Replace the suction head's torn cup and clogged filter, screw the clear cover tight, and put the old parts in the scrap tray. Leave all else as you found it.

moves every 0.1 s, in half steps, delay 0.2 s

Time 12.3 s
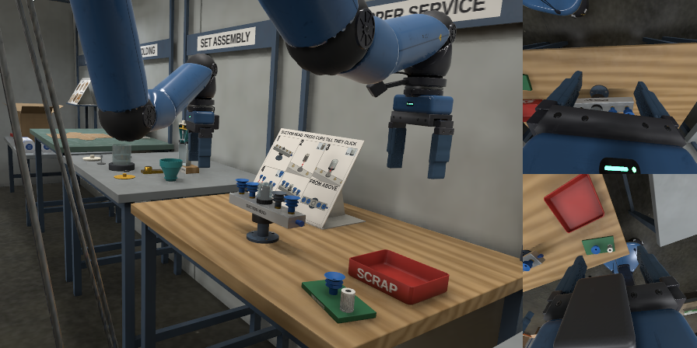C510 R572530434500600500537500407094e520481374 L466545518500600500463500593094e442512446

hold
B501501504
B505505514
B509510526
B513515538
B517519550
B520523560
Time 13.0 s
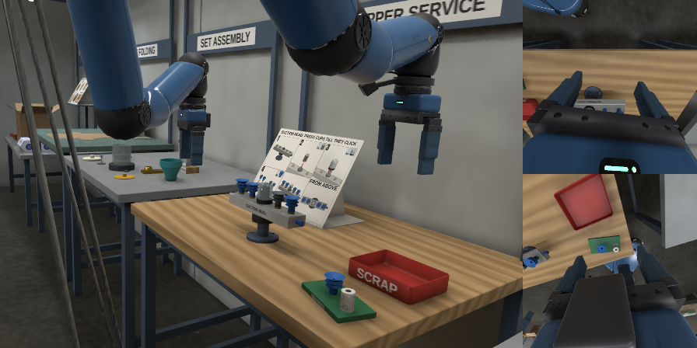C510 R569530445500600501542501409094e521481380 L458544522500600501457499591094e440512449

B522526567
B523527571
B524528573
B523528572
R498498498 B522526569
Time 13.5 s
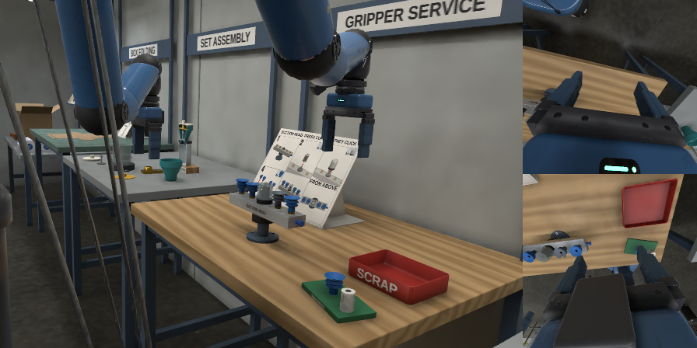C510 R549530494500600500563500423094e519481416 L422545542500600500436500577094e424512464

B520524563
B519521556
L501496496 B516517546
B511513535
B507508522
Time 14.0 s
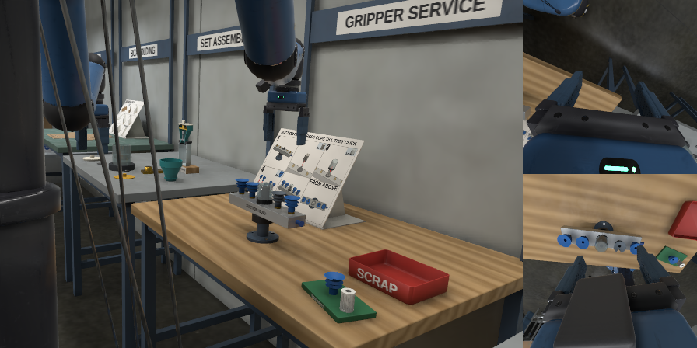C510 R517530535500600500580500440094e507481453 L383546551500600500420500559094e403512476

hold
hold
hold
hold
hold
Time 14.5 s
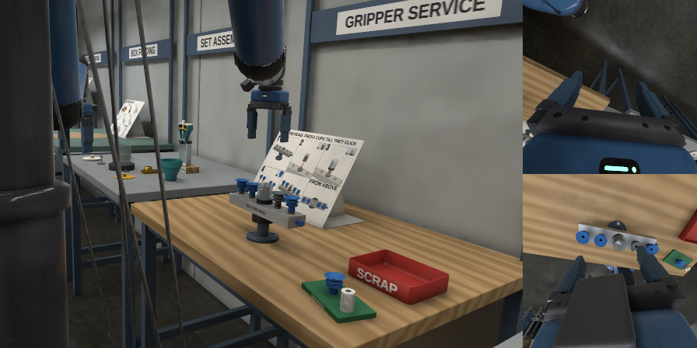C510 R510530542500600500583500445094e502481463 L375545551500600500417500555094e397512478

hold
hold
hold
hold
hold
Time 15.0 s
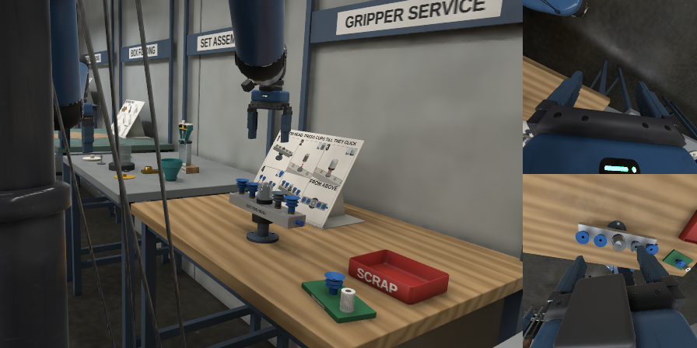C510 R510530542500600500583500445094e502481463 L375545551500600500417500555094e397512478

R501506494500488500463
R502514490500478500500
R505526481500470500500
R509536473500466500500
R511550462500464500500
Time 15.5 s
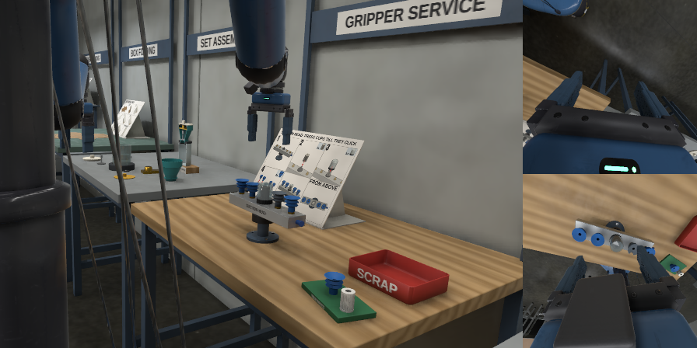C510 R510532540500600500589500455092e502482462 L375545551500600500417500555094e397512478

R513556456500464500500
R513558456500464500500
R512554460500464500500
R511546466500464500500
R507534473500464500500
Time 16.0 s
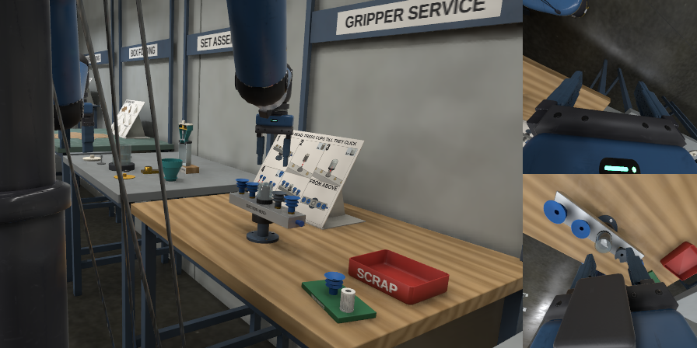C510 R514547530500600500599500488057e503493452 L375545550500600500417500555094e397512478

R504522483500468500500
R502514490500474500500
R501510496500486500500
R500508498
hold
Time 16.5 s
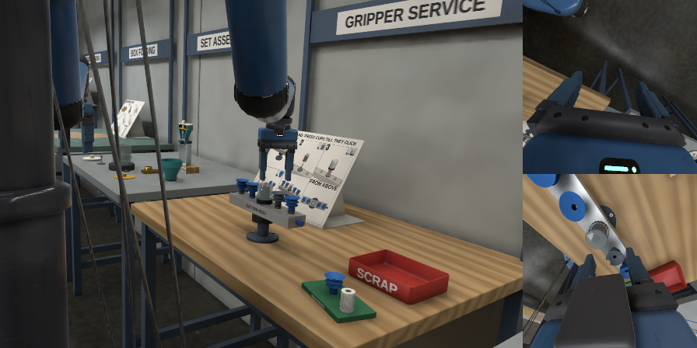C510 R515554524500600500598500518057e503498445 L375545551500600500417500555094e397512478

R500502500
hold
hold
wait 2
R505502489
R510506478
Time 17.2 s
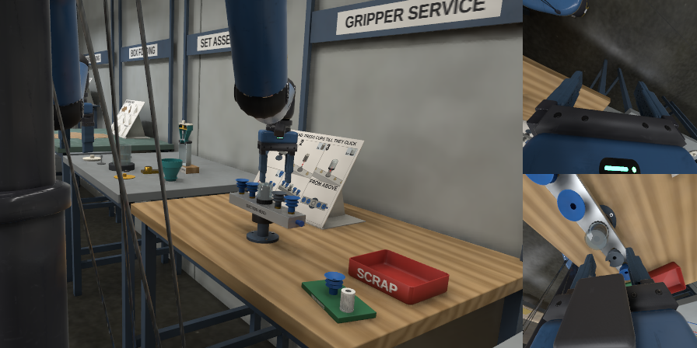C510 R515555524500600500598500518057e503498445 L375545551500600500417500555094e397512478

R511520472
R510534476
R506544485
R503544497
R500534500
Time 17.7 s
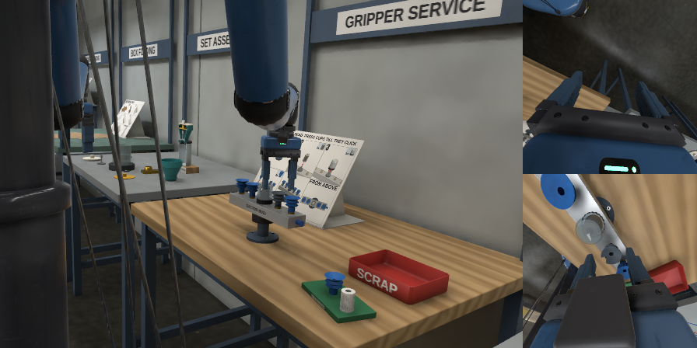C510 R517560519500600500598500518057e504501440 L375545551500600500417500555094e397512478

R500522502
R500510500
hold
hold
R500500500500500500469
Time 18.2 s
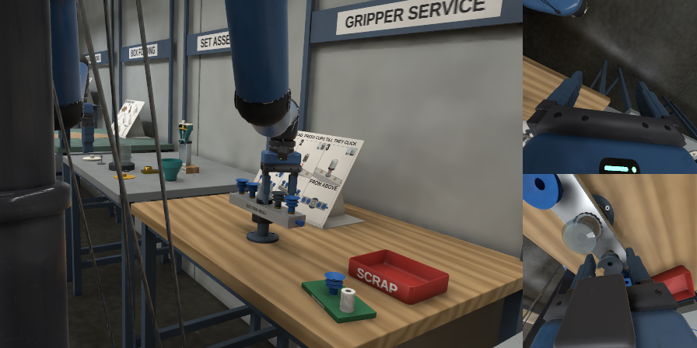C510 R518568519500600500598500518057e504501440 L375545551500600500417500555094e397512478

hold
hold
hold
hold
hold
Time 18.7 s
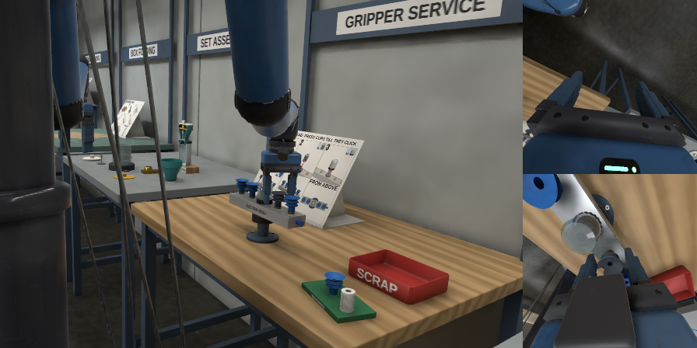C510 R518568519500600500598500518045e504501440 L375545551500600500417500555094e397512478

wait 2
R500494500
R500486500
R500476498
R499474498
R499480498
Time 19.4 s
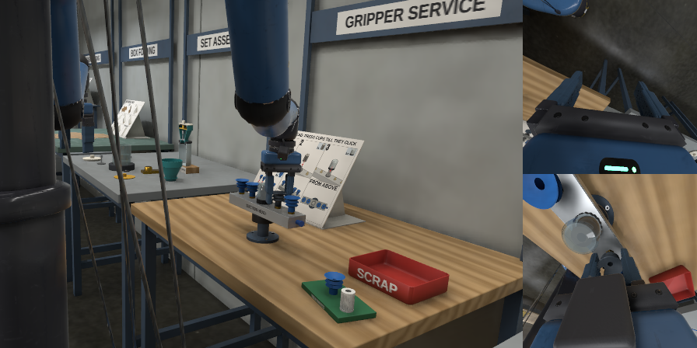C510 R518567519500600500598500518039e504502440 L375545551500600500417500555094e397512478

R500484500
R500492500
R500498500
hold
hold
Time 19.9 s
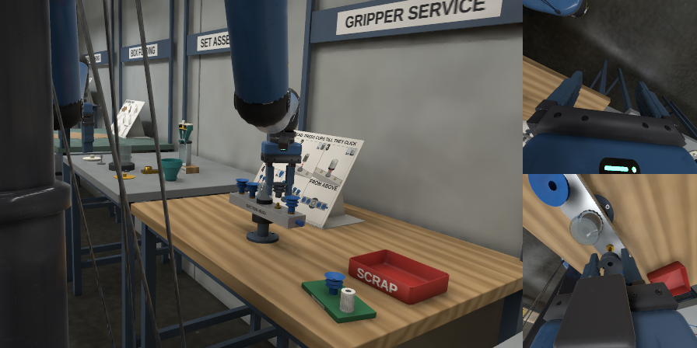C510 R518562519500600500598500518040e504502440 L375545551500600500417500555094e397512478

R503486497
R508474492
R529472472
R551478453
R567490438
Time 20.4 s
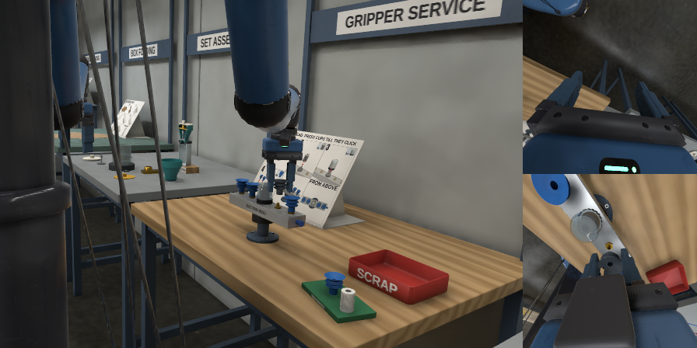C510 R519559518500600500598500518039e504502439 L375545551500600500417500555094e397512478

R577500430
R579510429
R577520430
R572530431
R571536435
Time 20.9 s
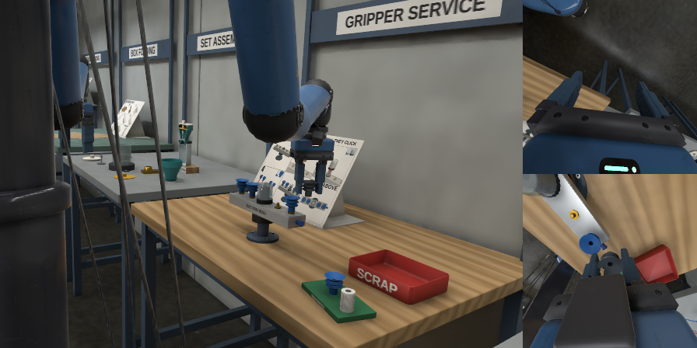C510 R537557501499600500598501518039e509508427 L375545550500600500417500555094e397512478

R571538435
R572540433
R572540433
R572540433
R571540435
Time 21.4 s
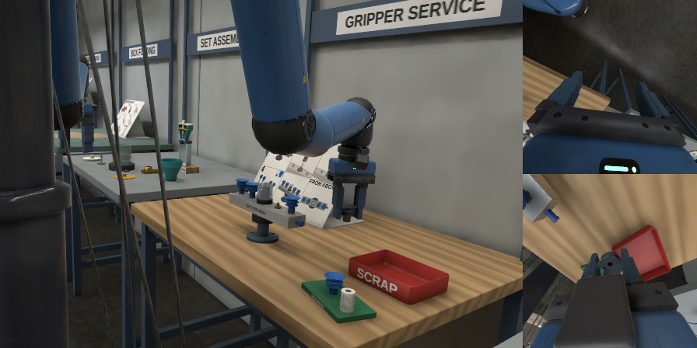C510 R558567483499600500598501518039e513511417 L375545551500600500417500555094e397512478

R569540437
R563534443
R553528453
R537520466
R522510479
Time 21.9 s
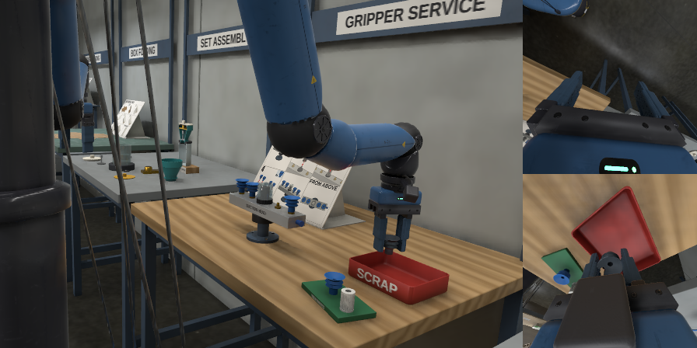C510 R577579465499600500598501518039e518511412 L375545551500600500417500555094e397512478

R510504492
hold
hold
R498498500
hold
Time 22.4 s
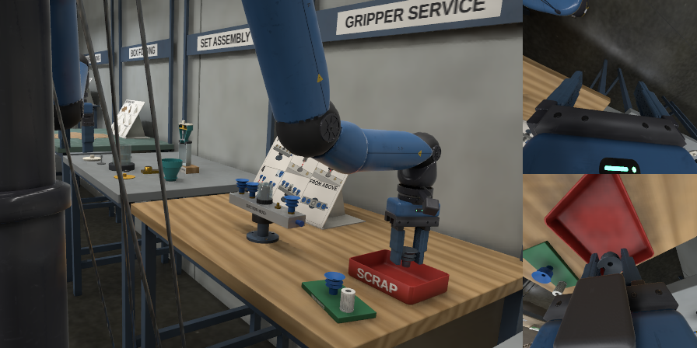C510 R583582460500600500598500518039e521510412 L375545551500600500417500555094e397512478

R502502500
R508512500
R515524498
R511540498
R504548499
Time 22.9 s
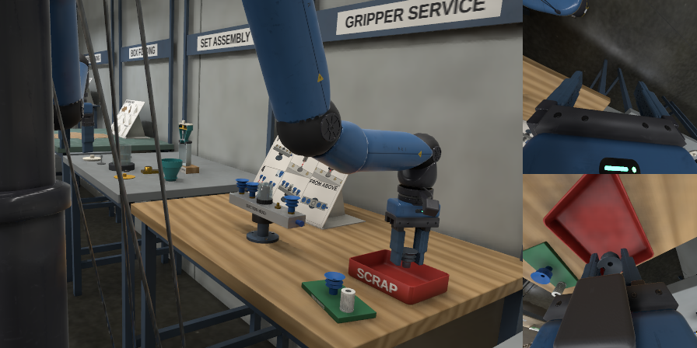C510 R584583460500600500598500518039e522510412 L375545551500600500417500555094e397512478

R502538500
R500524500
R498510500
hold
hold
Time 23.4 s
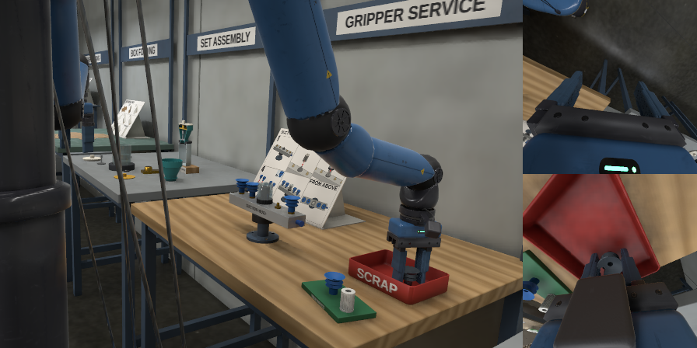C510 R585593460500600500598500518039e525508414 L375545551500600500417500555094e397512478

hold
R500500500500500500514
hold
hold
hold
hold
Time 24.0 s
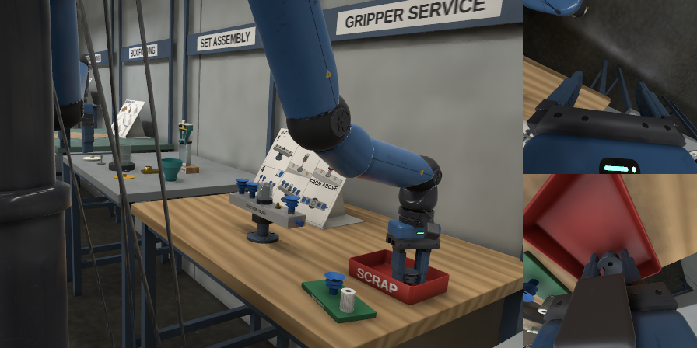C510 R585593460500600500598500518039e525508414 L375545551500600500417500555094e397512478

hold
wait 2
R500486500500500500503
R500472500
R491456496
R477448492
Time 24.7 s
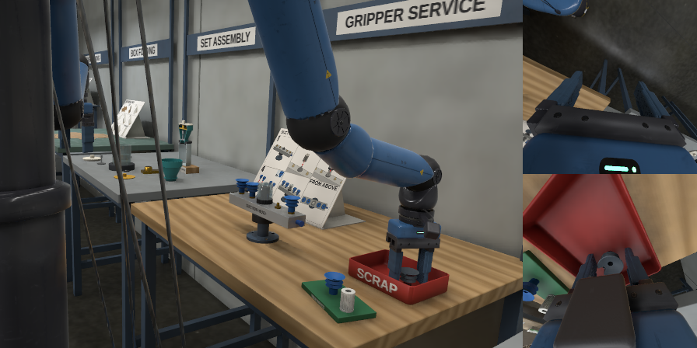C510 R585592460500600500598500518053e525508414 L375545551500600500417500555094e397512478

R450458484
R423476477
R408490471
R404494470
R404496470
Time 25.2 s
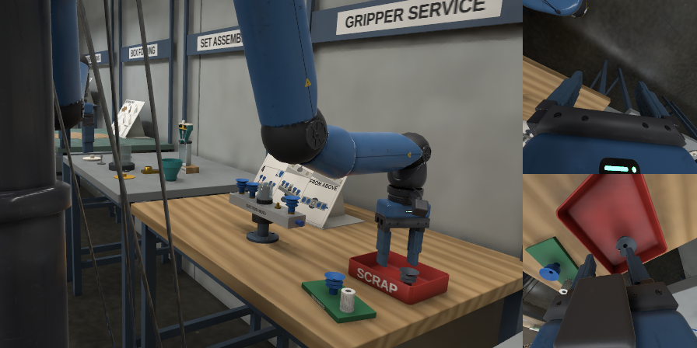C510 R575582457500600500598500518056e513513406 L375545551500600500417500555094e397512478

R408498471
R418498474
R433498479
R454500487
R471502491
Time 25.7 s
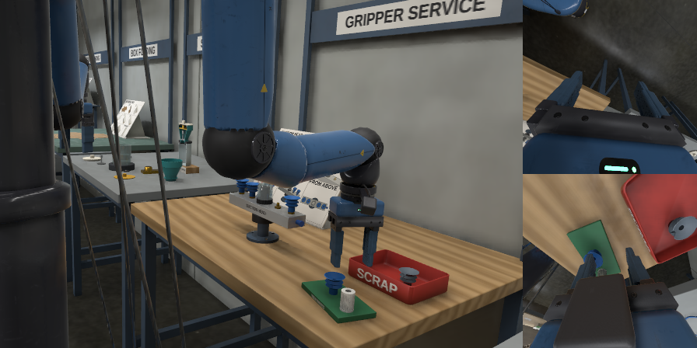C510 R550580449501600500598499518056e495516391 L375545551500600500417500555094e397512478

R487504495
R498506500
hold
R500502500
hold
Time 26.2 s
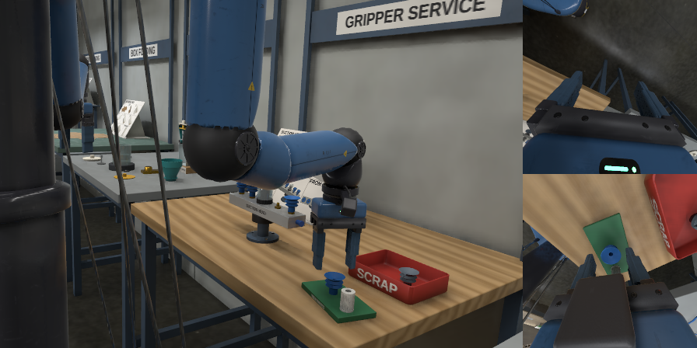C510 R543581447500600500598500518056e491516386 L375545551500600500417500555094e397512478

hold
hold
R501510494
R503522486
R501536488
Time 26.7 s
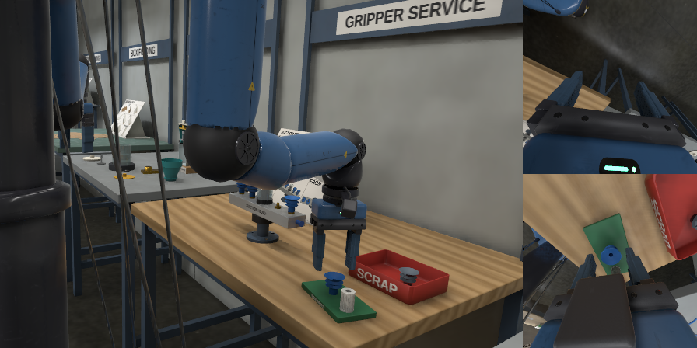C510 R543581447500600500598500518056e491516386 L375545551500600500417500555094e397512478

R499542494
R500534498
R502522500
R500512500
hold
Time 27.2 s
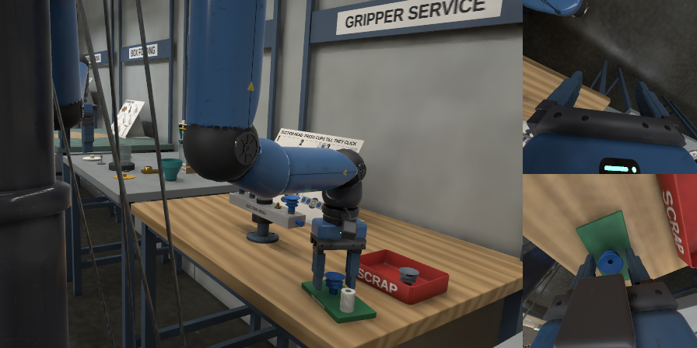C510 R543591444500600500598500518056e490516386 L375545551500600500417500555094e397512478

hold
R500498500500500500469
hold
hold
hold
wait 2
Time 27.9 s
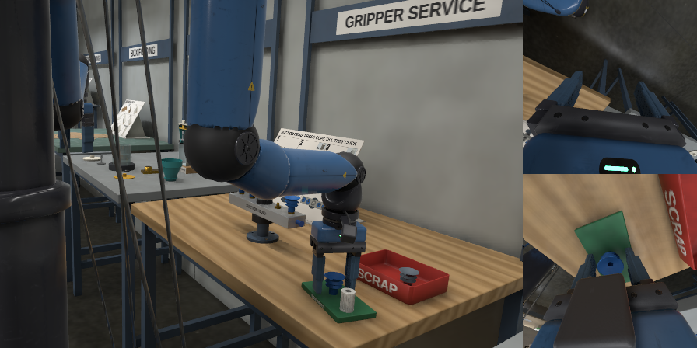C510 R543592444500600500598500518049e491516387 L375545551500600500417500555094e397512478

hold
hold
R500484500
R500468500
R500466500
R500470500
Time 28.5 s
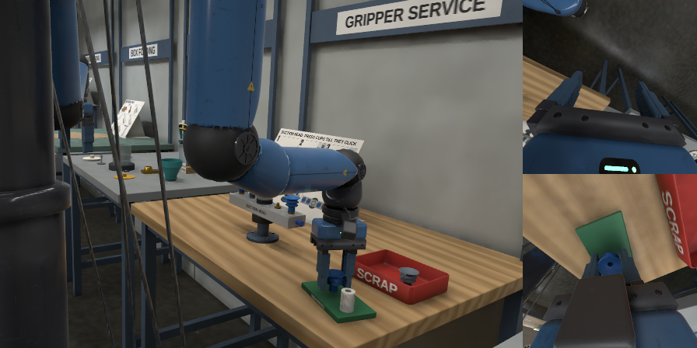C510 R543589445500600500598500518038e490516386 L375545551500600500417500555094e397512478

R500482498
hold
hold
hold
R497488503 L512502501500510500460
R495474511 L529506501500520500460
